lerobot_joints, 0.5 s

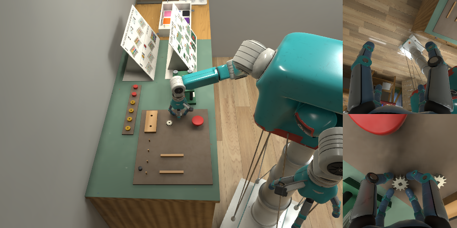R joints -42 15 44 98 40 -81 11, -31 -598 23, -1 0 -100, 45 -89 0, 41, tips 0 -27 123, 27 0 123, 0 27 123, -27 0 123. L joints 106 25 -65 79 -74 102 -11, 418 -7 507, 0 0 -100, 0 -100 0, 126, tips 0 73 123, 73 0 123, 0 -73 123, -73 0 123. Torso joints 663. Base. Camera 782 -120 1165, -53 -35 -77, -48 87 -6
{"right_j1.pos": -42.0, "right_j2.pos": 15.4, "right_j3.pos": 44.4, "right_j4.pos": 98.3, "right_j5.pos": 39.9, "right_j6.pos": -81.1, "right_j7.pos": 11.3, "right_grip.pos": 33, "right_thumb_x.pos": 0.0, "right_thumb_y.pos": -27.3, "right_thumb_z.pos": 123.0, "right_index_x.pos": 27.2, "right_index_y.pos": 0.0, "right_index_z.pos": 123.2, "right_middle_x.pos": 0.0, "right_middle_y.pos": 27.2, "right_middle_z.pos": 123.2, "right_ring_x.pos": -27.3, "right_ring_y.pos": 0.0, "right_ring_z.pos": 123.1, "left_j1.pos": 105.7, "left_j2.pos": 25.2, "left_j3.pos": -65.1, "left_j4.pos": 79.2, "left_j5.pos": -74.3, "left_j6.pos": 102.0, "left_j7.pos": -10.9, "left_grip.pos": 100, "left_thumb_x.pos": 0.0, "left_thumb_y.pos": 72.7, "left_thumb_z.pos": 123.1, "left_index_x.pos": 72.8, "left_index_y.pos": 0.0, "left_index_z.pos": 123.1, "left_middle_x.pos": 0.0, "left_middle_y.pos": -72.8, "left_middle_z.pos": 123.1, "left_ring_x.pos": -72.8, "left_ring_y.pos": 0.0, "left_ring_z.pos": 123.1, "t1.pos": 663.3, "forward.pos": 0.0, "left.pos": 0.0, "turn_left.pos": 0.0}

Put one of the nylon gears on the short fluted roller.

{"right_j1.pos": -42.0, "right_j2.pos": 15.3, "right_j3.pos": 44.4, "right_j4.pos": 98.4, "right_j5.pos": 39.9, "right_j6.pos": -81.1, "right_j7.pos": 11.4, "right_grip.pos": 23, "right_thumb_x.pos": 0.0, "right_thumb_y.pos": -20.5, "right_thumb_z.pos": 123.0, "right_index_x.pos": 20.7, "right_index_y.pos": 0.0, "right_index_z.pos": 123.2, "right_middle_x.pos": 0.0, "right_middle_y.pos": 20.8, "right_middle_z.pos": 123.3, "right_ring_x.pos": -20.9, "right_ring_y.pos": 0.0, "right_ring_z.pos": 123.1, "left_j1.pos": 105.7, "left_j2.pos": 25.2, "left_j3.pos": -65.1, "left_j4.pos": 79.2, "left_j5.pos": -74.3, "left_j6.pos": 102.0, "left_j7.pos": -10.9, "left_grip.pos": 100, "left_thumb_x.pos": 0.0, "left_thumb_y.pos": 72.7, "left_thumb_z.pos": 123.1, "left_index_x.pos": 72.8, "left_index_y.pos": 0.0, "left_index_z.pos": 123.1, "left_middle_x.pos": 0.0, "left_middle_y.pos": -72.8, "left_middle_z.pos": 123.1, "left_ring_x.pos": -72.8, "left_ring_y.pos": 0.0, "left_ring_z.pos": 123.1, "t1.pos": 663.3, "forward.pos": -0.1, "left.pos": -0.1, "turn_left.pos": 0.0}
